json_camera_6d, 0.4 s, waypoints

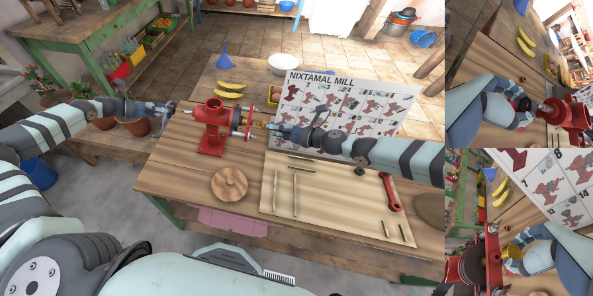R 151 -75 589, -97 -19 13, 16 -15 97, 24, tips 13 23 104, 20 60 105, 6 60 105, -8 36 47. L -189 -136 629, 97 18 -13, -17 24 -96, 21, tips 13 -21 105, 21 -55 105, 5 -54 105, -9 -35 47. Base. Camera 606, 0 -57 -82
{"right": {"position": [0.151, -0.075, 0.589], "rotation": [0.163, -0.970, -0.179, 0.164, -0.153, 0.975], "gripper": 0.024, "thumb": [0.013, 0.023, 0.104], "index": [0.020, 0.060, 0.105], "middle": [0.006, 0.060, 0.105], "ring": [-0.008, 0.036, 0.047]}, "left": {"position": [-0.189, -0.136, 0.629], "rotation": [0.146, -0.953, -0.267, -0.171, 0.242, -0.955], "gripper": 0.021, "thumb": [0.013, -0.021, 0.105], "index": [0.021, -0.055, 0.105], "middle": [0.005, -0.054, 0.105], "ring": [-0.009, -0.035, 0.047]}, "base": [0.000, 0.000, 0.000]}

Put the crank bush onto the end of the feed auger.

{"right": {"position": [0.150, -0.075, 0.590], "rotation": [0.163, -0.970, -0.178, 0.164, -0.152, 0.975], "gripper": 0.009, "thumb": [0.014, 0.039, 0.100], "index": [0.019, 0.051, 0.103], "middle": [0.005, 0.052, 0.103], "ring": [-0.008, 0.036, 0.047]}, "left": {"position": [-0.187, -0.135, 0.629], "rotation": [0.146, -0.953, -0.267, -0.169, 0.242, -0.956], "gripper": 0.007, "thumb": [0.015, -0.038, 0.100], "index": [0.019, -0.046, 0.102], "middle": [0.005, -0.046, 0.102], "ring": [-0.009, -0.035, 0.047]}, "base": [0.000, 0.000, 0.000]}
